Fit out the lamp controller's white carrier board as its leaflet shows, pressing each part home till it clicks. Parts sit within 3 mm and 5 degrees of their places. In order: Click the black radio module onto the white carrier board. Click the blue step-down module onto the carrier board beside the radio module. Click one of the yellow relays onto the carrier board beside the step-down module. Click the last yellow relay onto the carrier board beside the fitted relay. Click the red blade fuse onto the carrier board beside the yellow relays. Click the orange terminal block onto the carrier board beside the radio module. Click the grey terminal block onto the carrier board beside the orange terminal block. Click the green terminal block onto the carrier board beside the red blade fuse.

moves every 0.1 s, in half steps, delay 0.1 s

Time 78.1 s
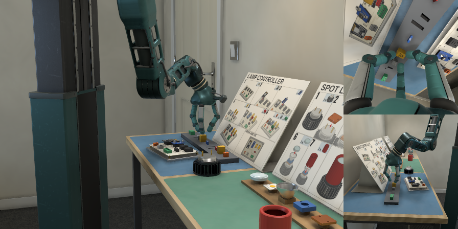C510 R527581624500600500404500473027t500478653i519511653m481511653e485532559

R498518499
R500514500
R500510500
hold
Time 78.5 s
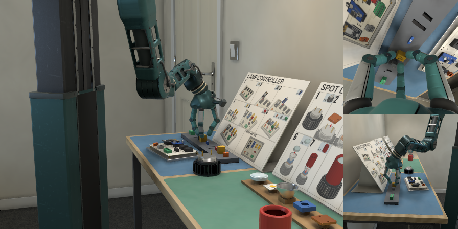C510 R527584624500600500404500473027t500478653i519511653m481511653e484532558

hold
Rt500504500i497499500m503499500
Rt500506500i496497500m504497500
Rt500506500i495497500m505497500
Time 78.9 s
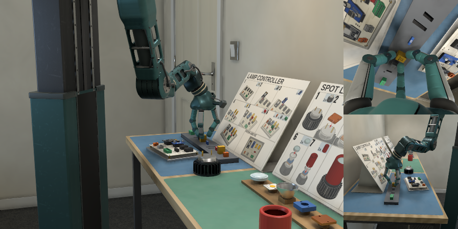C510 R527585624500600500404500473026t500479653i519511653m481511653e484532558

Rt500506500i495497500m505497500
Rt500501500i495497500m505497500
Rt500504498i496498498m504497498
Rt500508495i491495494m509495494
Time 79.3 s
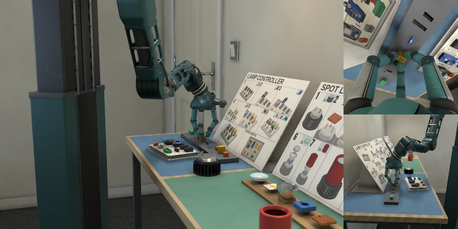C510 R527585624500600500404500473017t500484654i515509654m485509654e484532558

Rt500512494i486492491m514492491
hold
hold
R500492500
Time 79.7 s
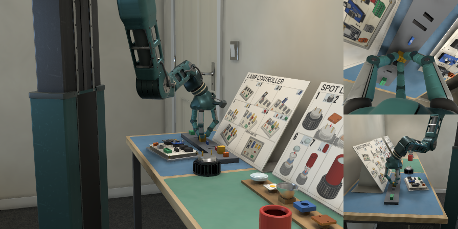C510 R527585624500600500404500473014t500486652i514508652m486508652e484532558

R500484500
R500480500
R500478500
R498464499
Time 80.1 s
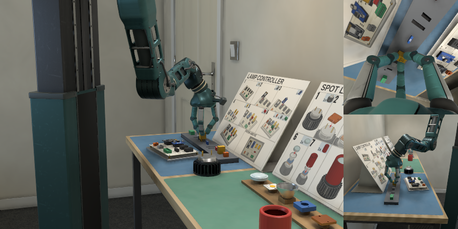C510 R527582624500600500404500473014t500486652i514508652m486508652e484532558

R495452493502498501500
R479456465506494497500
R458470432511490497500
R443484410507488500500
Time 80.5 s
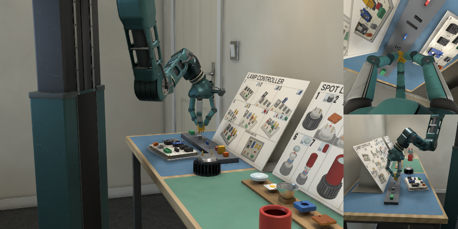C510 R524573619502600504404503470014t500486652i514508652m486508652e483533555

R441496402501486503500
R448508415494486506500
R458516432488488509500
R471520454489492507500
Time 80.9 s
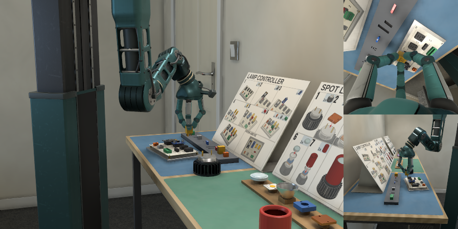C510 R512573600499600504408500461014t500486652i514508652m486508652e474538535

R482516471493496505500
R490510485495498504500
hold
hold
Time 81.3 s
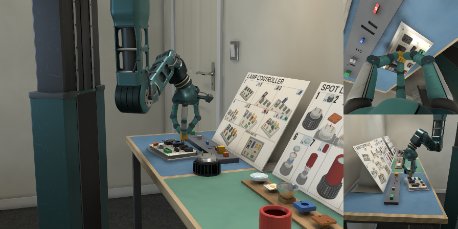C510 R509576594495600499409495458014t500486652i514508652m486508652e472538530

hold
hold
hold
R500506500501500498500
R500512500
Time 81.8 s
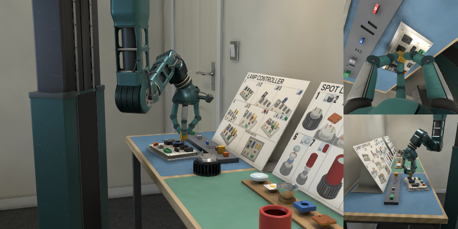C510 R509576595495600499409495459014t500486652i514508652m486508652e472538530

R500514500
R500512500
R500510500
R500508500
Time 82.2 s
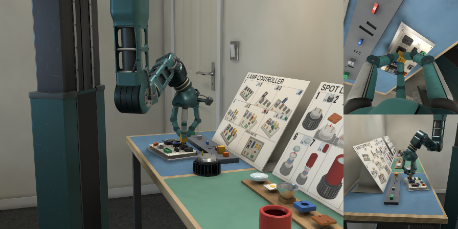C510 R509578594496600499409496459014t500486652i514508652m486508652e472538529

R500508500
R500508500
R501508498
R501508498
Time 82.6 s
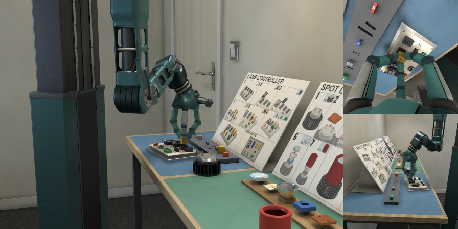C510 R509580595496600499409496459014t500486652i514508652m486508652e472538528

hold
hold
R498508499500500500500t500512495i484491491m516491491
R498512499t500518490i476487484m524487484
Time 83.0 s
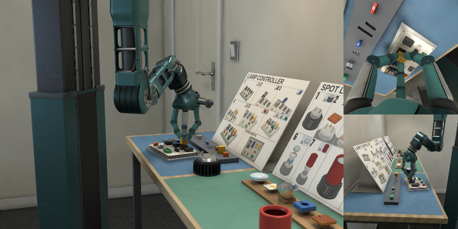C510 R509580595496600499409496459014t500486652i514508652m486508652e472538528

R498516499t500519489i475486482m525486482
R498518499500500500500i475486483
R499518497m525486483
R499520497
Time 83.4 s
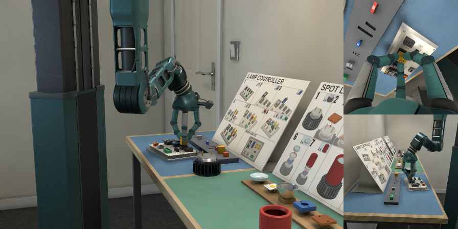C510 R509581595496600500409497458012t500487651i513508651m487508651e472538528

R498520499
R498520499
hold
hold
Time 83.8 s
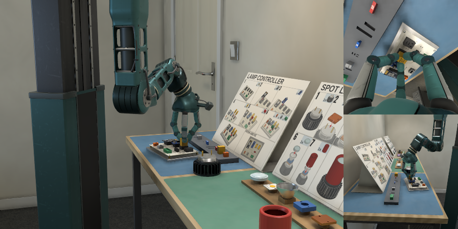C510 R509582595497600500409497458012t500487651i513508651m487508651e471538528

R500514500t500527482i466480472m534480472
R500510500t500531477i462478464m538478464
R500506500t500531477i461478463m539478463
R498502499t500524484i468482475m532482475
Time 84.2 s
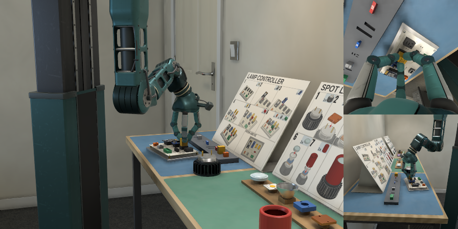C510 R509582595496600500409497458011t500488650i513507651m487507651e471538528

R498500499t500509496i488493494m512493494
Rt500499500i500500501m500500501
Rt500499500i501500500m499500500
Rt500499499i501501499m499501499
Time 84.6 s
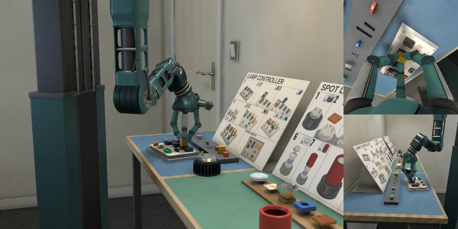C510 R509582595496600500409496459015t500486651i514508652m486508652e471538528

Rt500499499i501501499m499501499
Rt500498500
Rt500498500i501501500m499501500
Rt500499500
hold
R500498500
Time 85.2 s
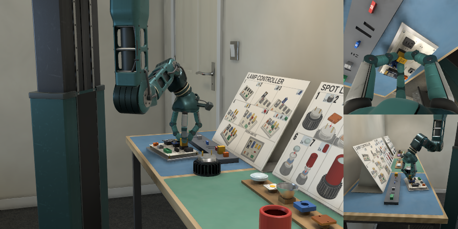C510 R509582594496600499409496458020t500483651i516509651m484509651e471538527

R500492500t500498501i501500501m499500501
R500486500t500497502i501501501m499501501
R500476500t500497502
R500470500i501501500m499501500
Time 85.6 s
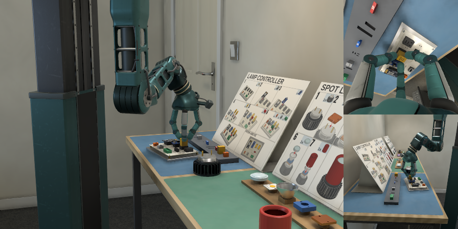C510 R509580594496600499409496458023t500481652i517510652m483510652e471538528

R502472501t500498500
R502480501
R500490500
hold
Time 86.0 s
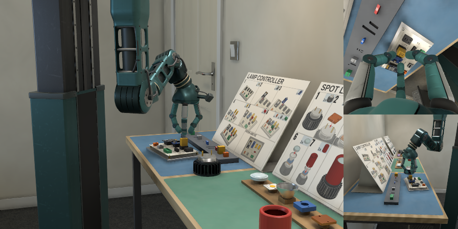C510 R509575595496600500409496458025t500479652i518511652m482511652e472538529

hold
R512500495501502498500t500499500i501501500m499501500
R529500489504504498500
R548502481506508494500
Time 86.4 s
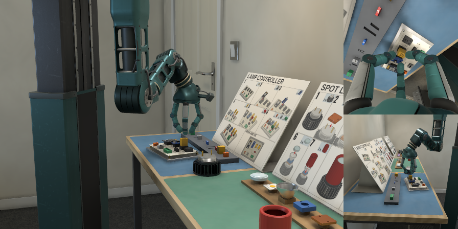C510 R512575594497600501409498460027t500478652i519511652m481511652e472538529

R563506474507510492500
R578512464504512493500
R587514460499512495500
R580516465497512498500
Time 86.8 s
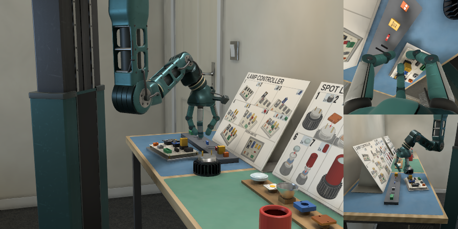C510 R525576588501600504406502466028t500477652i519511652m481511652e471538528

R565518471495510501500
R546516476495508501500
R530512485497504501500
R514506492
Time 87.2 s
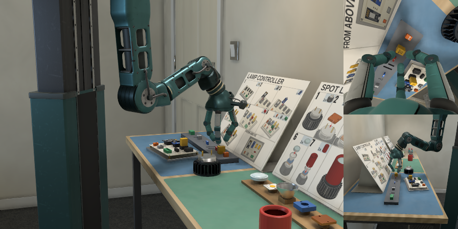C510 R538580582500600500404500473028t500477652i519511652m481511652e475538532

hold
hold
hold
R498508499
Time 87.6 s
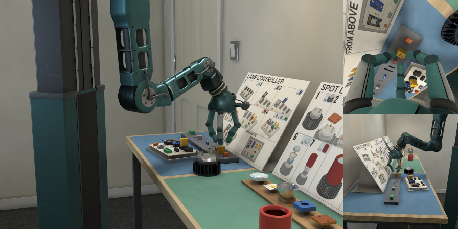C510 R539580581500600500404500473028t500477652i519511652m481511652e475538532

R498514499
R498518499
R500518500
R500516500
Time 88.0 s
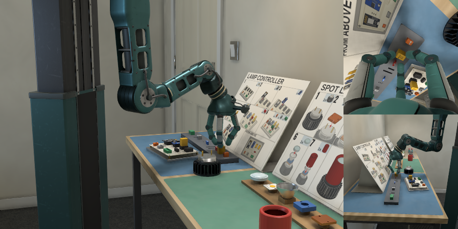C510 R539583581500600500404500473028t500477652i519511652m481511652e474538532

R500510500
hold
hold
Rt500503500i498499500m502499500
Rt500505500i497498500m504498500
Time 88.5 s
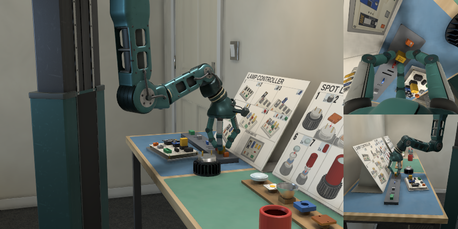C510 R539585581500600500404500473028t500477652i519511652m481511652e474538531

Rt500505500i497498500
Rt500505500i496498500m504498500
Rt500505500i496498500m504498500
Rt500500499i496498500m504498500
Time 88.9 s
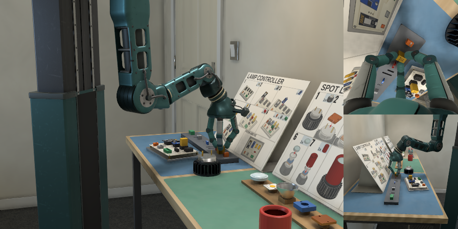C510 R539585581500600500404500473018t500483653i516509652m484509653e474538531

Rt500502499i499499499m502499499
Rt500506497i494497497m506496496
Rt500511496i490494494m511493494
Rt500512495i487492493m514492492
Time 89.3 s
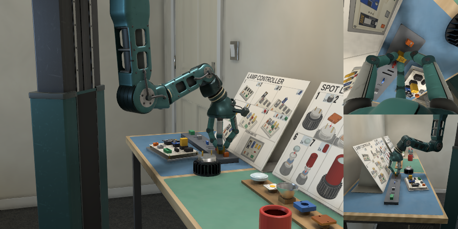C510 R539585581500600500404500473016t500485652i515508652m486508652e474538531

Rt500510495
hold
hold
R500492500
R500484500
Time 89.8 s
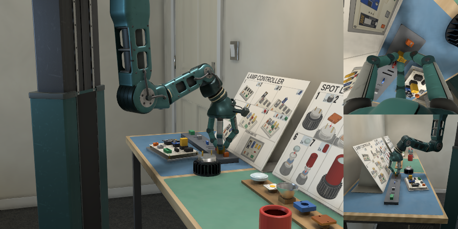C510 R539585581500600500404500473014t500486652i514508652m486508652e474538531

R500480500
R499474502
R494460503
R483450506500498500500
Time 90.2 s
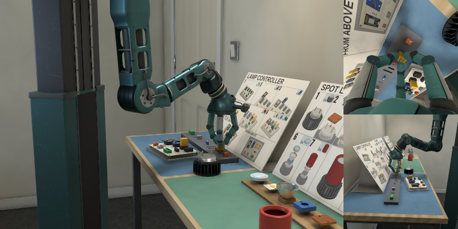C510 R538581581500600500404500473014t500486652i514508652m486508652e475538532

R446456513502492501500
R413468519502486501500
R402482518500484504500
R413494515496484507500
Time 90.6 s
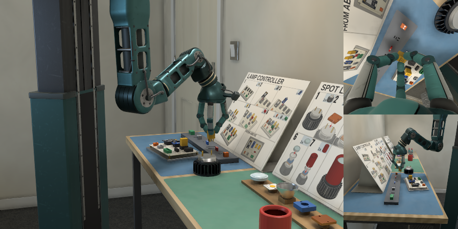C510 R525572584500600501406501466014t500486652i514508652m486508652e471538528

R437502510496488507500
R458504508496492507500
R479504504
R493502500501498503500
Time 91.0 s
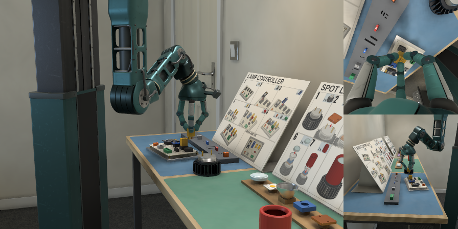C510 R513571586496600498409496459014t500486652i514508652m486508652e470538526

hold
hold
R500508500
R502516501
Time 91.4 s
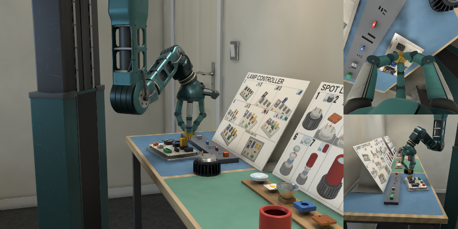C510 R512572586495600499409495458014t500486652i514508652m486508652e470538526

R500524500
R500526500501500498500
R498524499
R500518500
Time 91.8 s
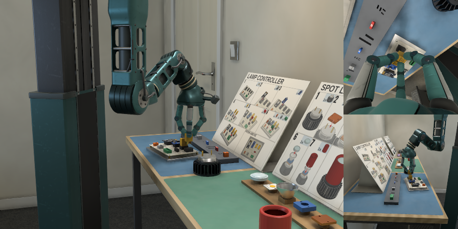C510 R513576586496600499409496458014t500486652i514508652m486508652e469538524

R500512500
R500508500
R500508500
R500506500
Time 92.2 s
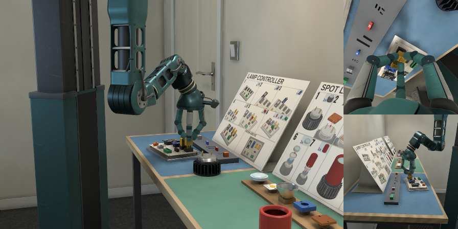C510 R512579586496600499409496458014t500486652i514508652m486508652e469538523

R501508498
R500508500
hold
R500506500
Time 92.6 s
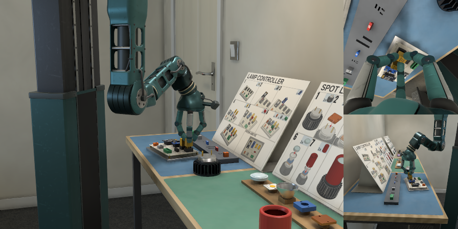C510 R513580586496600499409496458014t500486652i514508652m486508652e469538523

hold
hold
R498508499t500511495i484491491m516492491
R498512499t500518491i477487484m523487485
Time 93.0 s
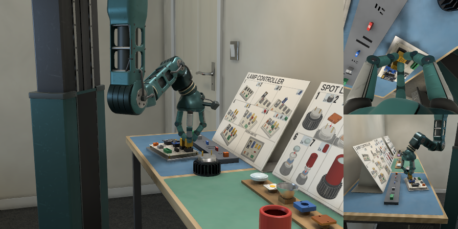C510 R513580586496600499409496458014t500486652i514508652m486508652e469538523

R499516497t500519490i475486483m525487484
R499518497m525486483
R499520497m525486483
R498522499
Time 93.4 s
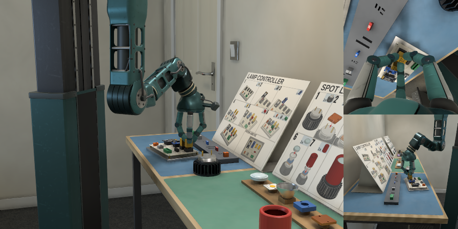C510 R513581586496600500409497458012t500487651i513508651m487508651e468537523

R498520499
R499522497t500519489i476486484m524486484
hold
hold
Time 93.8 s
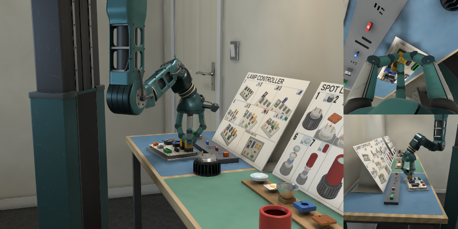C510 R513582586497600500409497458012t500487651i513508651m487508651e468537523

R499516497t500522487i472484480m528484479
R499510497497500501500t500530478i463479467m537478466
R498506499t500531477i462478465m539478464
R498502499t500525484i469482476m531482475
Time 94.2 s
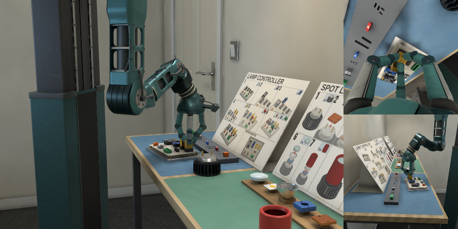C510 R513582586497600500409497458011t500488650i513507650m487507651e468538522

Rt500508496i488493494m512493494
Rt500499500i501500500m499500500
R499502497t500498500
Rt500499500i501501500m499501500
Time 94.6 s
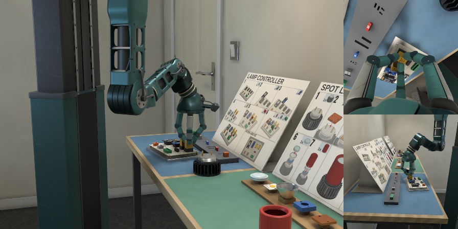C510 R513582586496600499409496458014t500486651i514508651m486508651e468538523

R498502499
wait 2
R498500499
R498494499i500500499
R498486499t500500499
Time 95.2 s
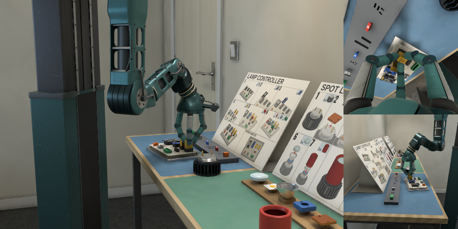C510 R513582586496600499409496458016t500485651i515509651m485509651e468538522

R500476500i499500499m500500499
R500470500
R500472500t500498501i500500501m500500501
R500480500t500497501i501501501m499501501
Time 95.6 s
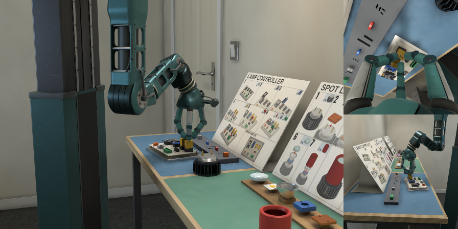C510 R512577586496600499409496458017t500485650i515509650m485509651e469538524

R500490500t500496502i501501502
Ri501501501
Rm499501501
hold
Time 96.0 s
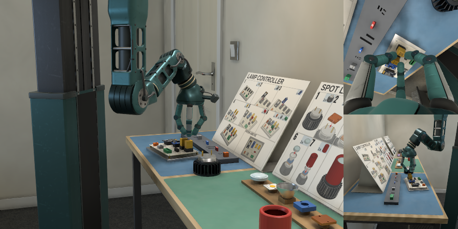C510 R512575586496600499409496458021t500481652i516510652m484510652e469538524

R504500500t500501500i499500500m501500500
R516500504501504498500t500504499i496498499m505497498
R530502508502508497500t500501500i499500500m501499500
R551508511503510495500
R566514513503514495500
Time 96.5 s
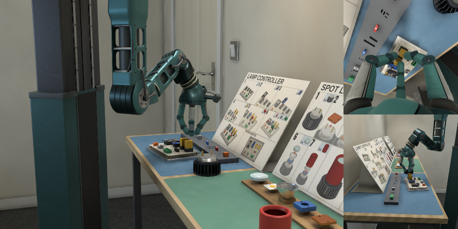C510 R516575587497600500408498461016t500483652i515508652m486508652e470538526

R573518514501516494500
R569520512499514497500
R553518508498510499500
R535516504498508499500
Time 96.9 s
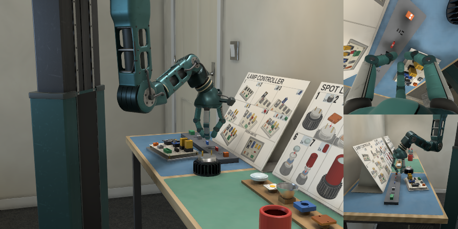C510 R530579590500600501405500470019t500482652i515509652m484509652e475538533

R515510502
hold
R500500500500500500500
hold
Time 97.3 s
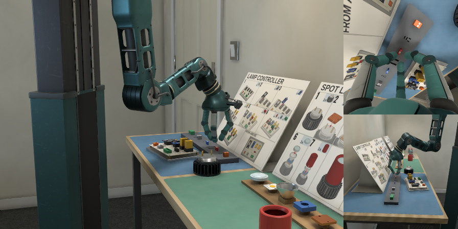C510 R535581591500600500403500474019t500482652i515509652m484509652e477538536

hold
R500506500
R500514500
R498524499
